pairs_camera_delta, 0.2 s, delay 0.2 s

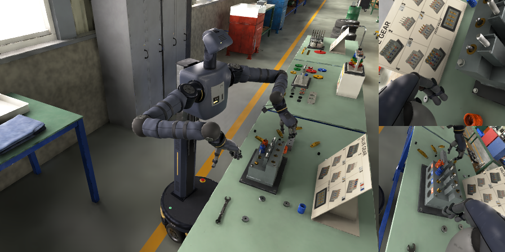R 150 147 1167, -2 85 53, 79 -31 53, 96, tips 15 -12 123, 21 106 124, 4 106 125, -13 107 122, -28 104 102. L 558 47 1545, 18 77 61, -47 -47 75, 40, tips 15 -19 125, 23 -74 125, 6 -75 126, -10 -40 66, -22 -39 60. Base. Camera 1823, 3 -85 -53

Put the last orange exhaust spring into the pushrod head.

R: position x=+0 y=+0 z=+0 thumb thumb_x=+0 thumb_y=+0 thumb_z=+0 | L: position x=+13 y=+46 z=+40 rotation rx=+0.3 ry=-4.0 rz=-2.8 grip=+1 thumb thumb_x=+0 thumb_y=+0 thumb_z=+0 middle middle_x=+0 middle_y=+0 middle_z=+0 ring ring_x=+0 ring_y=+0 ring_z=+0 little little_x=+1 little_y=+0 little_z=+0 | base forward=+0 left=+0 turn_left=+0.0
